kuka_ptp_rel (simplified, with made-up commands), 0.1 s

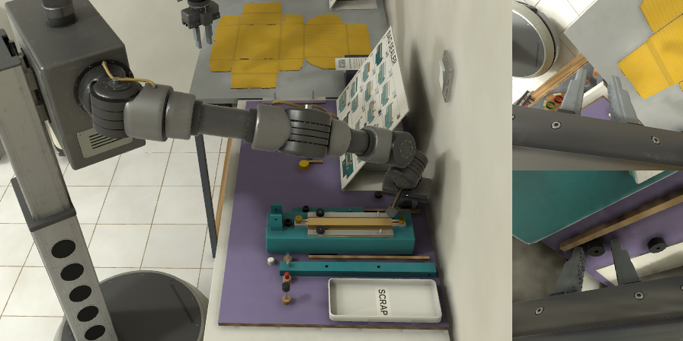R joints 81 36 -125 41 -29 33 -105, 696 -449 829, 31 28 -91, -68 74 0, 33. L joints -60 143 39 107 -54 14 71, 510 340 985, 0 0 -100, 99 11 0, 28. Torso joints 771. Base. Camera -154 -1331 1973, 33 68 -65, 88 -48 -6

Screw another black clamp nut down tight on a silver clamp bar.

R: GRIP(2.2)
